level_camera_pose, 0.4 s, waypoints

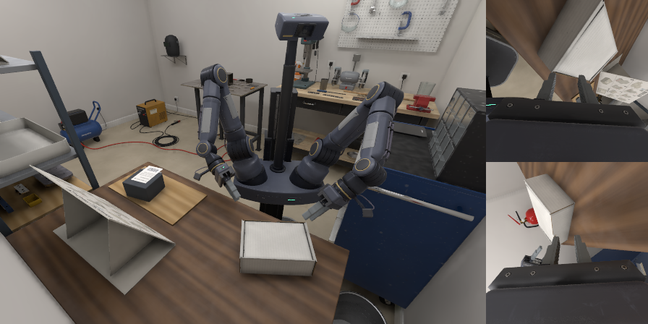R -19 544 618, 55 51 -66, -14 83 53, 26. L 223 523 502, -67 74 -7, -63 -60 -49, 40. Base. Camera 640, 1 53 85, 100 -1 0
R495636404555551434486583553026 L556631376433574493437440451040 B500500500

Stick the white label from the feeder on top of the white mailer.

R473635417549543424490589544026 L551628363470595500406470481040
